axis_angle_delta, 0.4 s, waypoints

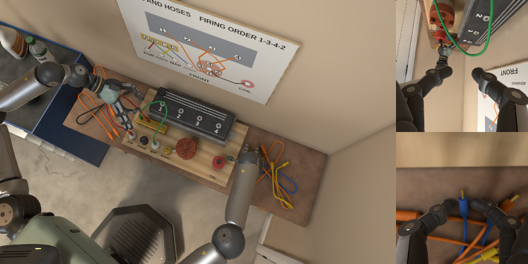R 714 -260 20, 12 4 -99, 94 33 12, 22, tips 0 -20 145, 23 101 131, 0 19 146, -23 99 132. L 596 206 327, 33 -69 -64, 91 41 2, 27, tips 0 23 145, 23 -100 131, 0 -21 146, -23 -102 129. Base. Camera 405 -226 1309, 23 18 -96, 61 -79 0

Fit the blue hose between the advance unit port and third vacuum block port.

right position: 0.1 0.0 -0.5; gripper: 1.7; thumb: 0.0 0.3 0.0; index: 0.0 0.2 -0.2; middle: 0.0 -0.4 0.0; ring: 0.0 0.4 -0.4
left position: 0.1 0.0 -0.1; rotation: 0.30 0.95 -0.09 0.1; gripper: 2.6; thumb: 0.0 0.1 0.0; index: 0.0 -0.3 -0.3; middle: 0.0 0.0 0.0; ring: 0.0 0.1 0.1
base: 0.0 0.0 0.0
